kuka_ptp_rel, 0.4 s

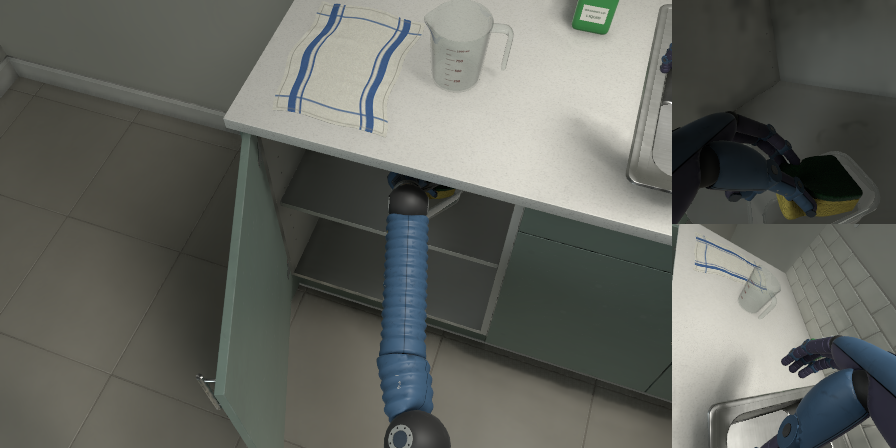R joints 137 43 -72 91 -98 101 -133, 774 -243 633, 0 0 -100, 100 0 0, 116, tips 15 -27 139, 23 111 142, 6 111 142, -11 111 137. L joints 91 12 -57 49 54 -45 51, 1140 6 93, 13 -57 -81, -98 -17 -4, 37, tips 15 -12 144, 24 -64 143, 7 -66 143, -9 -31 70. Torso joints 92. Camera 307 515 1449, 51 -17 -84, -41 -91 -6

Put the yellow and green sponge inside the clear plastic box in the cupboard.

L: PTP_REL {A1 1.30, A2 -1.18, A3 -1.86, A4 -1.36, A5 -2.46, A6 -2.57, A7 0.17}
L: GRIP(22.3)
